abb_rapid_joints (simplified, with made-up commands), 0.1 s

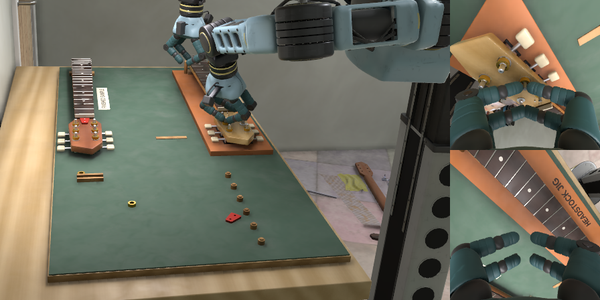R joints 112 55 -123 104 -81 73 83, 473 -266 102, 0 0 -100, -78 63 0, 13, tips 19 -15 109, 19 15 109, -19 14 109, -19 -14 109. L joints 90 28 -105 101 -76 62 34, 391 -4 57, -20 -31 -93, 84 -55 0, 4, tips 19 10 109, 19 -10 109, -19 -5 106, -19 4 106. Torso joints 726. Base. Camera 580 1346 574, -12 -91 -40, -99 10 7
T_ROB_R: MoveAbsJ [112.5,54.8,-123.1,103.7,-80.9,73.1,82.6], v10, fine, tool0;
T_ROB_R: g_MoveTo 13.2;
T_ROB_R: Set_thumb [18.6,-14.8,109.4];
T_ROB_R: Set_index [18.6,14.6,108.9];
T_ROB_R: Set_middle [-18.6,14.1,108.6];
T_ROB_R: Set_ring [-18.6,-14.3,109.0];
T_ROB_L: MoveAbsJ [89.6,27.7,-105.3,101.4,-75.5,61.5,34.2], v10, fine, tool0;
T_ROB_L: g_MoveTo 3.9;
T_ROB_L: Set_thumb [18.6,9.7,109.3];
T_ROB_L: Set_index [18.6,-10.4,109.5];
T_ROB_L: Set_middle [-18.6,-4.8,106.1];
T_ROB_L: Set_ring [-18.6,4.5,105.9];
Set_torso [725.5];
Set_base [0.0,0.0,0.0];

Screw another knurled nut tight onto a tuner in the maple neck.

T_ROB_R: MoveAbsJ [112.4,54.7,-123.1,103.5,-80.8,73.1,82.5], v10, fine, tool0;
T_ROB_R: g_MoveTo 13.0;
T_ROB_R: Set_thumb [18.6,-15.1,109.5];
T_ROB_R: Set_index [18.6,14.5,108.9];
T_ROB_R: Set_middle [-18.6,13.9,108.8];
T_ROB_R: Set_ring [-18.6,-14.1,108.9];
T_ROB_L: MoveAbsJ [87.4,21.0,-102.7,91.9,-70.8,76.0,-2.6], v400, fine, tool0;
T_ROB_L: g_MoveTo 0.0;
T_ROB_L: Set_thumb [18.6,-4.7,95.7];
T_ROB_L: Set_index [18.6,11.6,87.4];
T_ROB_L: Set_middle [-18.6,11.9,89.6];
T_ROB_L: Set_ring [-18.6,-11.0,89.6];
Set_base [0.0,0.1,0.0];
